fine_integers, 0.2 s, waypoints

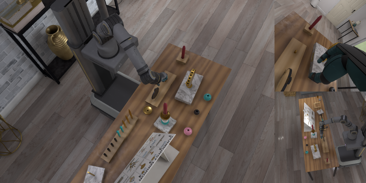R 497 -47 921, 1 -2 -100, 29 96 -1, 19, tips 13 18 104, 13 61 106, 5 37 62. Base. Camera 851 -629 2103, -33 34 -88, 83 55 -10
49739,-4668,92107,4596,30965,-234,1851,1272,1781,10417,1317,6084,10571,500,3700,6234,0,0,0

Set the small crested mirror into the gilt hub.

47004,-8149,89307,70,31378,-44,1909,1277,1726,10460,1308,6106,10573,498,3707,6232,20,1,5
